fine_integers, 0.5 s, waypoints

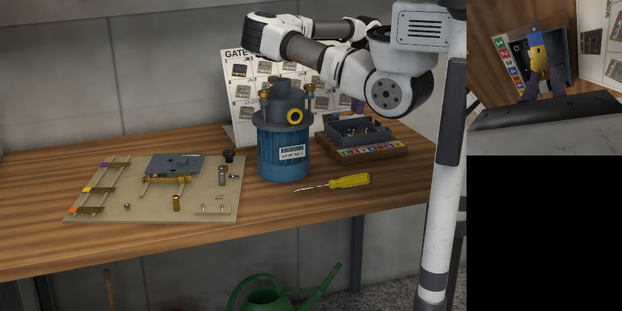R 442 -418 117, 5 4 -100, 68 -74 1, 23. Base. Camera 10 1050 663, 46 -79 -41, -88 -48 -5
44233,-41766,11743,-29058,-11354,-1037,2335,0,0,0

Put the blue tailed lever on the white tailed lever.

40763,-42237,10468,-28946,-11546,-909,0,-52,20,-3
